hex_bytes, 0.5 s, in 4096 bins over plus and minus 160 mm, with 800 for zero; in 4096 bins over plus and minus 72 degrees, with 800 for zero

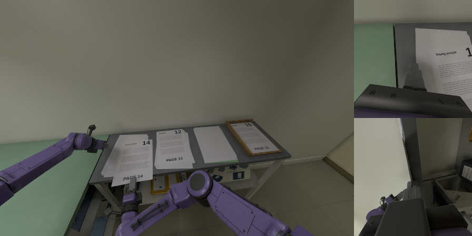R -229 636 306, -21 12 97, 3 99 -12, 2. L -447 580 492, 7 82 57, 99 1 -13, 0. Base. Camera 1511, 0 59 81, 100 0 0

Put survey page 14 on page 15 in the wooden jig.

87326C8BD81F80C808FFF800800800800800800FFF800800800
